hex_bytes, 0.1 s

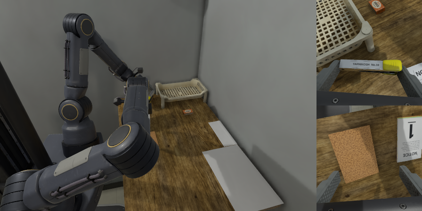R -86 540 655, -3 96 28, -8 -28 96, 101. L -66 575 939, 68 73 -8, -31 18 -93, 98. Base. Camera 1572, -1 57 82, 100 3 0

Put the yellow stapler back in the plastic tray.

8008008008008008001528A67B87A48047C9987228800800800
